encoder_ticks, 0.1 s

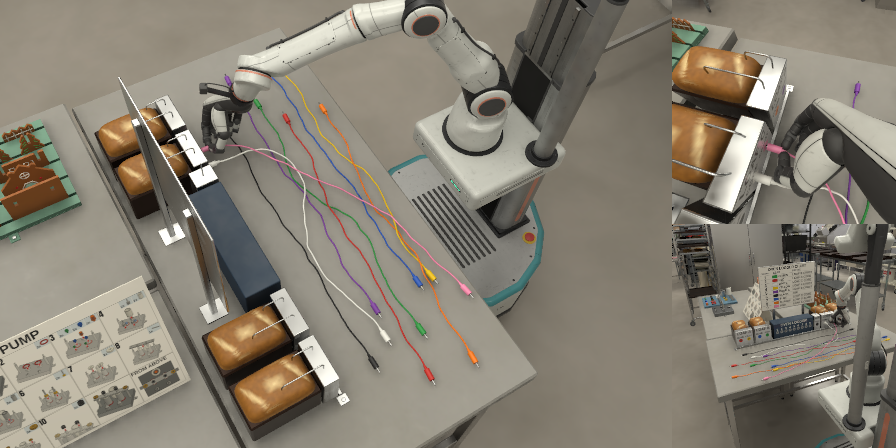R joints 23 30 89 -20 43 78, 733 -263 44, 46 37 -81, -4 -90 -43, 0, tips 23 53 154, 26 78 156, 9 62 99, -14 58 88, -31 56 80. Torso joints 414. Base. Camera 1070 840 1583, -29 -42 -86, -86 51 4
2312,2391,3058,1819,2539,2938,0,23,53,154,26,78,156,9,62,99,-14,58,88,-31,56,80,414,0,0,2048

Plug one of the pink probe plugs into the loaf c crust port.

2308,2402,3042,1816,2546,2939,0,25,56,153,26,76,155,9,62,100,-14,58,89,-30,56,79,414,0,0,2048
